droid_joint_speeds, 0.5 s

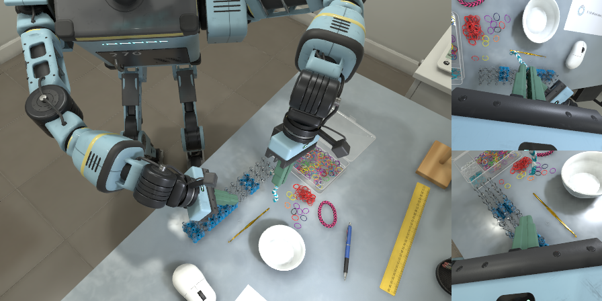R joints 122 -10 -86 44 -57 55 -58, 602 222 48, -10 77 -63, 99 14 1, 0. L joints -5 132 43 90 124 -63 66, 613 320 156, 26 -21 -94, 59 -74 33, 5. Torso joints 222. Camera 968 172 797, -56 5 -83, 9 100 1

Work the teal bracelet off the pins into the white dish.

[0.00, 0.00, 0.00, 0.00, 0.00, 0.00, 0.00, 1.00, -0.40, 0.29, 0.20, -0.70, 0.07, 0.05, -0.27, 0.97, 0.000]
